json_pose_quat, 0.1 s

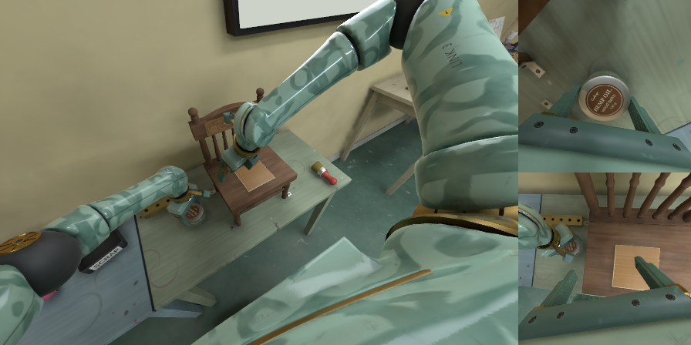R 471 -155 259, 39 15 -91, 34 -94 -1, 104. L 528 24 42, -1 0 -100, -68 73 1, 83. Base. Head -31 50. Camera 129 -39 652, 56 -33 -76, -51 -86 0
{"right": {"position": [0.471, -0.155, 0.259], "rotation": [0.040, -0.962, -0.168, -0.211], "gripper": 0.104}, "left": {"position": [0.528, 0.024, 0.042], "rotation": [0.007, 0.364, -0.931, -0.001], "gripper": 0.083}, "base": [0.000, 0.000, 0.000], "head": [-0.533, 0.870]}

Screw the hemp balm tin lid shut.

{"right": {"position": [0.473, -0.155, 0.258]}, "left": {"position": [0.527, 0.024, 0.032], "rotation": [0.010, 0.184, -0.983, 0.000], "gripper": 0.074}, "base": [0.000, 0.000, -0.001]}
